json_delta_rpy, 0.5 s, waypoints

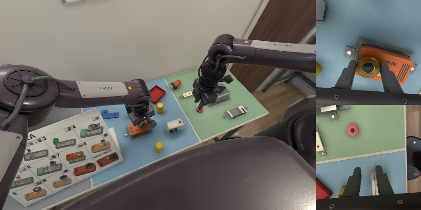R 362 -361 166, 0 0 -100, -99 13 0, 25. L 431 -102 55, 0 0 -100, -12 99 0, 43. Base. Camera 119 -34 718, 49 -23 -84, -43 -90 0

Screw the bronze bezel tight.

{"right": {"position": {"x": 0.1, "y": -0.2, "z": -0.1}, "rotation": {"roll": -0.1, "pitch": 0.0, "yaw": 0.0}}, "left": {"position": {"x": -0.1, "y": 0.4, "z": -0.2}, "rotation": {"roll": 0.1, "pitch": 0.1, "yaw": 11.4}, "grip": 0.45}, "base": {"forward": -0.1, "left": 0.0, "turn_left": 0.0}}
